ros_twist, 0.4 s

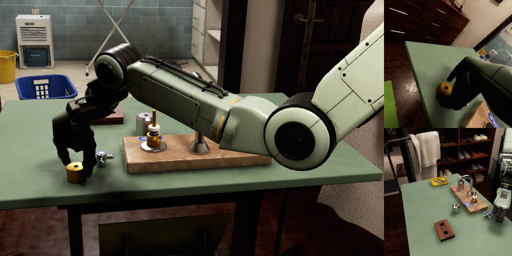R 696 282 838, -1 0 -100, 96 28 -1, 31, tips 19 22 148, 19 92 150, 8 52 90, -13 48 79. Base. Camera -119 558 1278, 76 -53 -39, -56 -83 4

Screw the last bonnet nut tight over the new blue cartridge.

twist: {linear: {x: 0.000, y: -0.001, z: -0.021}, angular: {x: 0.00, y: 0.00, z: 0.00}}
gripper: {position: 0.023}
thumb: {thumb_x: 0.000, thumb_y: 0.010, thumb_z: 0.001}
index: {index_x: 0.000, index_y: -0.008, index_z: 0.000}
middle: {middle_x: 0.000, middle_y: 0.000, middle_z: 0.000}
ring: {ring_x: 0.000, ring_y: 0.000, ring_z: 0.000}
cmd_vel: {linear: {x: 0.000, y: 0.000}, angular: {z: 0.000}}
